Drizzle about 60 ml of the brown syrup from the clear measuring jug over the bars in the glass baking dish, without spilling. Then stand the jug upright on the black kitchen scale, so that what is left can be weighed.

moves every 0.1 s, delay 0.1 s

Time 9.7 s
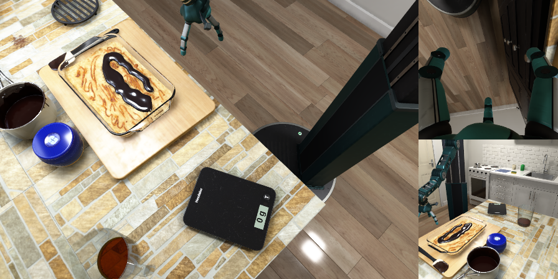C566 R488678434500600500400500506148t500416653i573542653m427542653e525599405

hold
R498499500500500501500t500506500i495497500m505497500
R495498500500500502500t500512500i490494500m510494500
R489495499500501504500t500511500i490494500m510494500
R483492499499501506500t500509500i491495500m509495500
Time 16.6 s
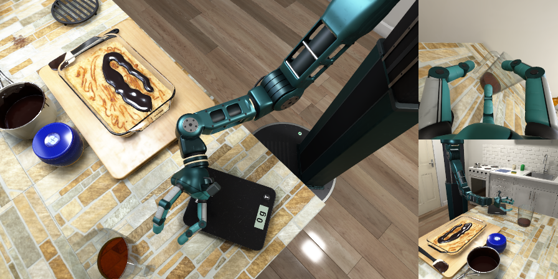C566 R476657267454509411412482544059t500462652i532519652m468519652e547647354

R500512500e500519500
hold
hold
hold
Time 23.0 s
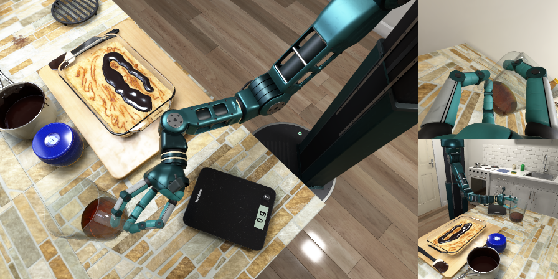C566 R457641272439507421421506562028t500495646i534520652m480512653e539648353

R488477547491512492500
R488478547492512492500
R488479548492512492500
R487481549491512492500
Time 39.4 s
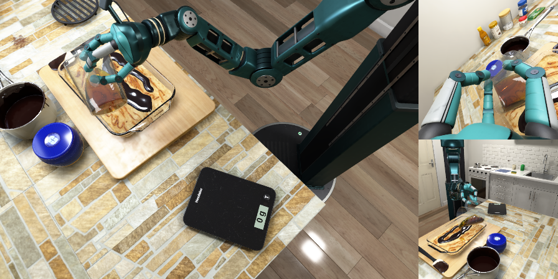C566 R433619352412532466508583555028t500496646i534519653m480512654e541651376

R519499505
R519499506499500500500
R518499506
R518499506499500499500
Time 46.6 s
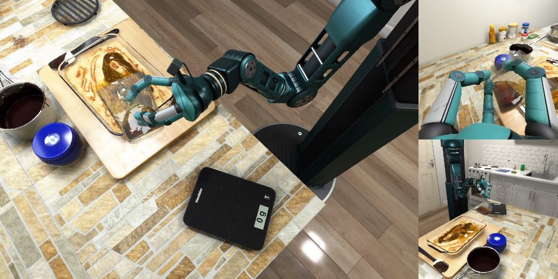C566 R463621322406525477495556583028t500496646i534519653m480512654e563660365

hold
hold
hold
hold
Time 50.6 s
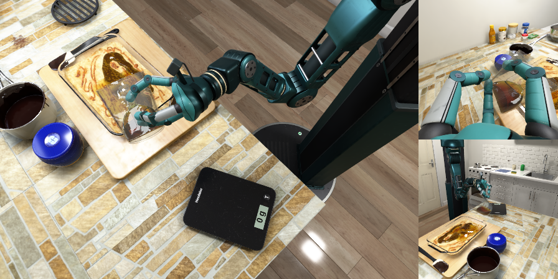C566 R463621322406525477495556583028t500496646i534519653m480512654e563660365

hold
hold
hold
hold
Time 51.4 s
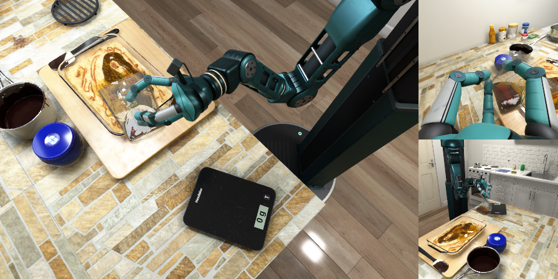C566 R463621322406525477495556583028t500496646i534519653m480512654e563660365

hold
hold
hold
hold
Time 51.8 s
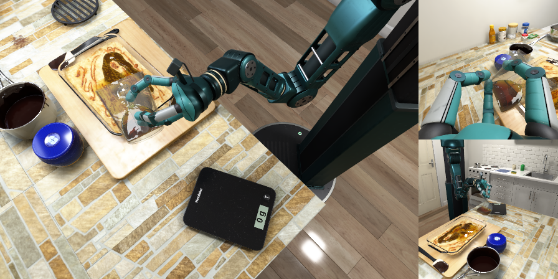C566 R463621322406525477495556583028t500496646i534519653m480512654e563660365

hold
hold
hold
hold
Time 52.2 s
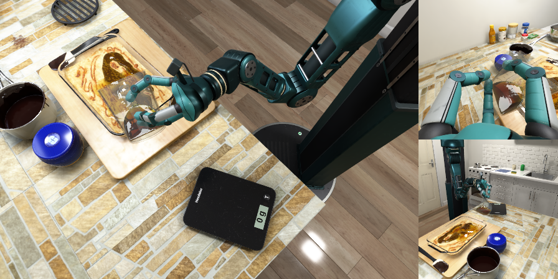C566 R463621322406525477495556583028t500496646i534519653m480512654e563660365

hold
hold
R504501496503500501500
R509504490505501502500
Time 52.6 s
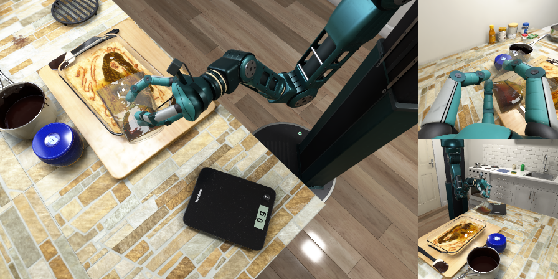C566 R463621321406525477494555583028t500496646i534519653m480512654e563660365

R517508481507501503500
R524513474509502504500
R530517467512503504500
R534519462514503505500
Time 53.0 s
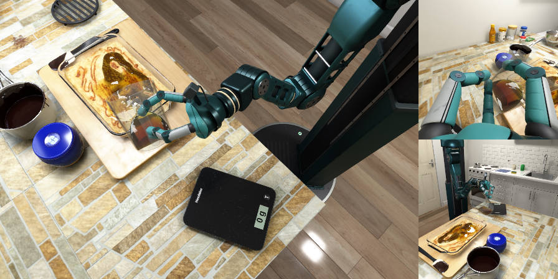C566 R472626311404523483495544590028t500496646i534519653m480512654e571661364

R535519461515503506500
R535520461515503506500
R535520461515503506500
R535520461515503506500
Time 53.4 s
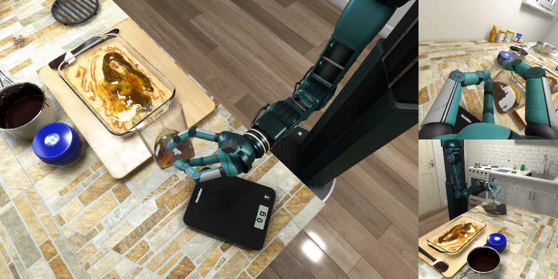C566 R487635295402518491496525597028t500496646i534519653m480512654e578662363

R535520461515503506500
R535520461515503506500
R535520461515503506500
R534519462515503506500
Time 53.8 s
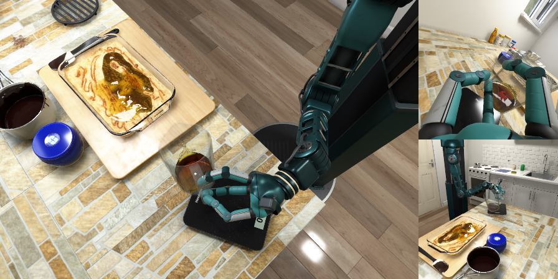C566 R502644279401510499499505600028t500496646i534519653m480512654e579661357

R533519463514503505500
R531519466513503505500
R524520474511502504500
R517520482508501503500
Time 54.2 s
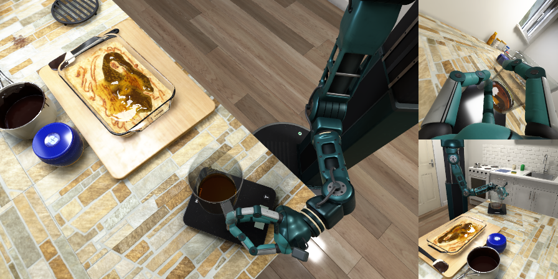C566 R515652265400503504503488599028t500496646i534519653m480512654e581658346

R509519490505500501500
R504516496503500501500
R501512500
R500509500
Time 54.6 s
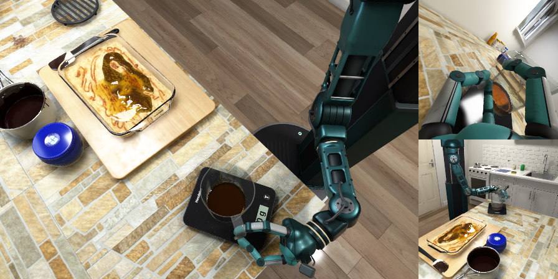C566 R518659263400501505504484599028t500496646i534519653m480512654e582658343

R500506500
R500503501
hold
hold
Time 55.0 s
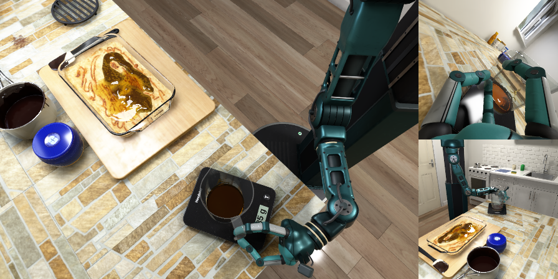C566 R518661263400501504504484599028t500496646i534519653m480512654e582658343

hold
hold
R500500500
hold
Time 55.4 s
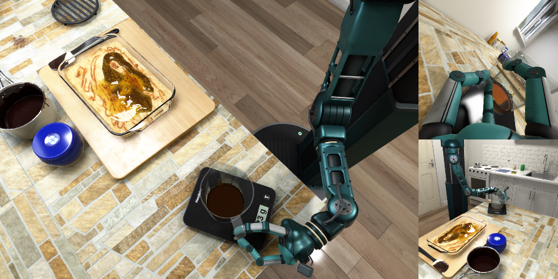C566 R518661263400501504504483599028t500496646i534519653m480512654e582658344

hold
hold
hold
hold
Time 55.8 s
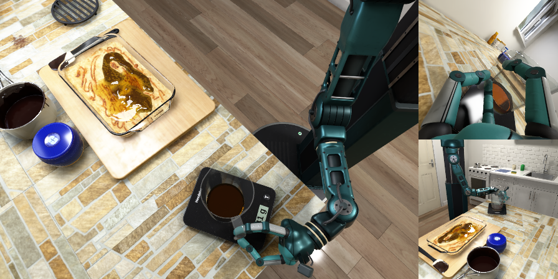C566 R518661263400501504504483599028t500496646i534519653m480512654e582658343

hold
hold
hold
R500500500500500499500t500509495i500500499m502499499
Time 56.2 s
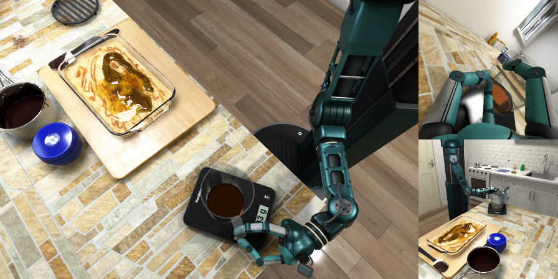C566 R518661263400501505504483599028t500496646i534519653m480512654e582658343

Rt500501500i499500500m501500500
R500499501500500500500t500499500i501500500m499500500
Rt500499499i502501500m499500499
R500500502t500499499i503501500m499501499
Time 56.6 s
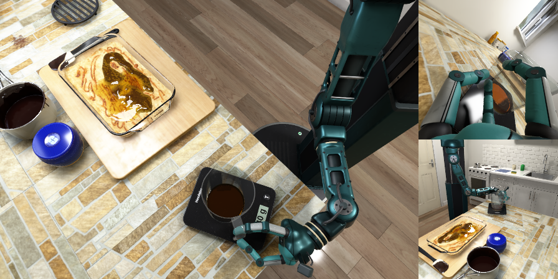C566 R518661263400501504504484599032t500493647i534520653m478513655e582658344

R500500502t500499499i503502500m498501499
R500499502t500483503i508505500m491505499
R500499503t500474504i511506500m488507499
R500500503t500473504i507504500m491505499
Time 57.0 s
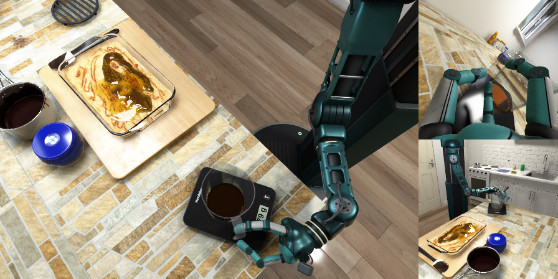C566 R518661264400501505504484599053t500477650i541524653m471517653e582658344

R501500503t500486502i505503499
R504500503
R506499503t500499501m501500500
R508499503i503502500
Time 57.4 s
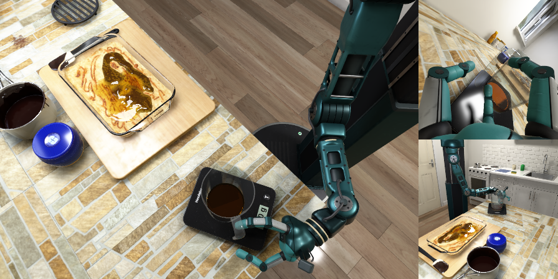C566 R519661265400501505504483599068t500463652i544525652m467519653e582659346

R510498503
R513499503i504502500
R515498503
R514498502
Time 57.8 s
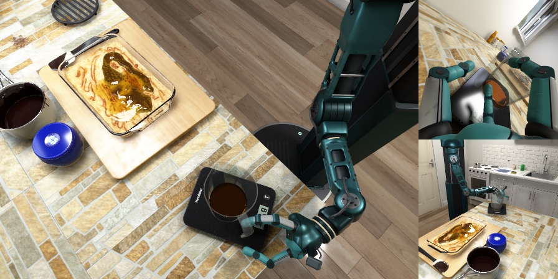C566 R524661266400502504504484599067t500462652i544525652m468519653e584659347

R511496500i504502501
R513491499
R516484499
R516474498
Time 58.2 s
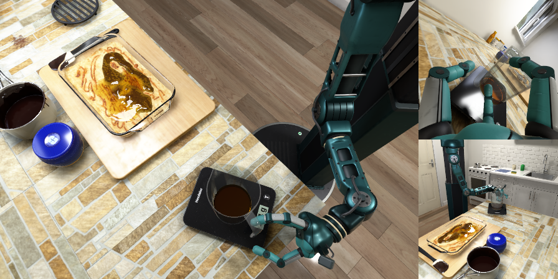C566 R530657266400501504504484599070t500462652i547527653m468519653e585659347

R513469498i499499500
R509473498i496498500
R505482499i494497500
R502491500i494497500
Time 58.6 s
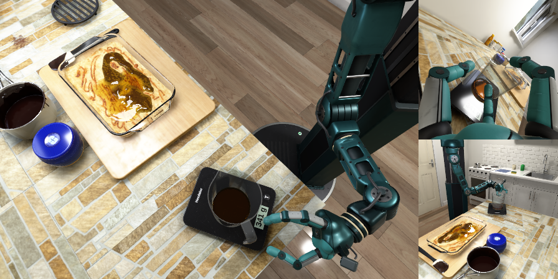C566 R534646266400501504504484599068t500462652i544526653m468519653e587658344

Ri495497500
Ri495497500
Ri496498500
Ri496498500
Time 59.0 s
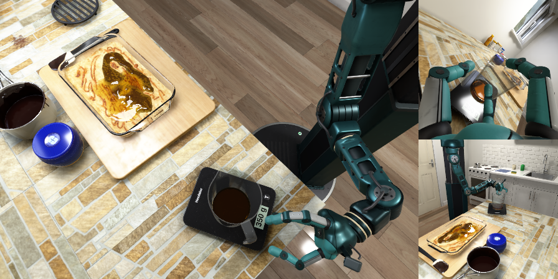C566 R534645266400501504504483599063t500462652i538522653m468519653e587658344

Ri496498500
Ri496497500
hold
Ri497498499
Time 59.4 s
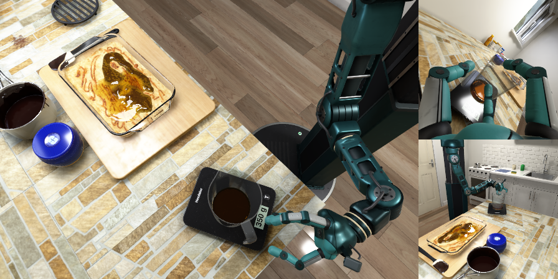C566 R534645266400501505504483599060t500462652i534520653m468519653e587658344

hold
hold
hold
R500499500
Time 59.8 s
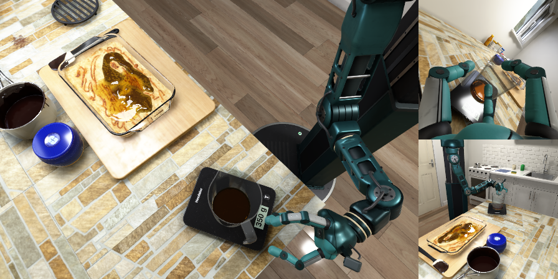C566 R534645266400501505504483599058t500462652i532519652m468519653e587658344

hold
hold
hold
hold
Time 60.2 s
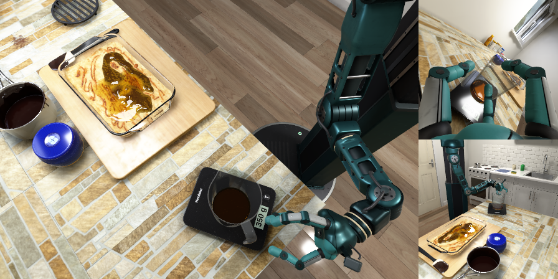C566 R534645266400501505504483599058t500462652i532519652m468519653e587658344

done
